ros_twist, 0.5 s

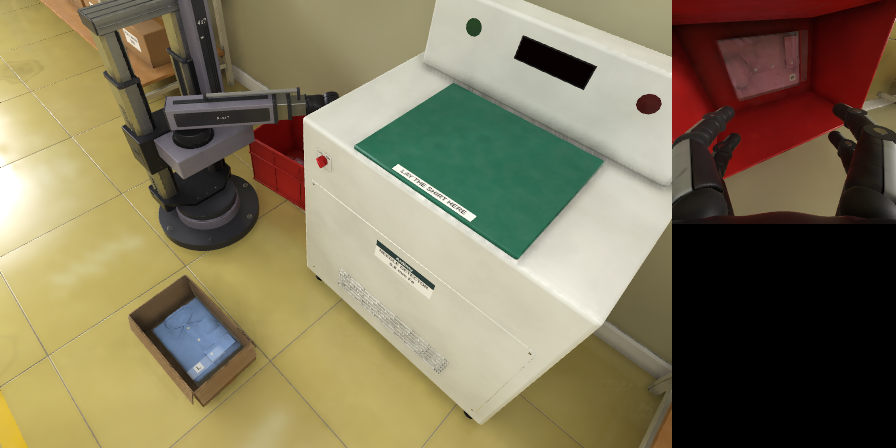R 268 486 401, -42 13 -90, -91 -8 41, 110, tips 18 -63 147, 18 63 146, -18 63 147, -18 -63 147. Camera 1370 -555 1611, -43 46 -78, 70 71 4

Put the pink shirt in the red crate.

finished: true
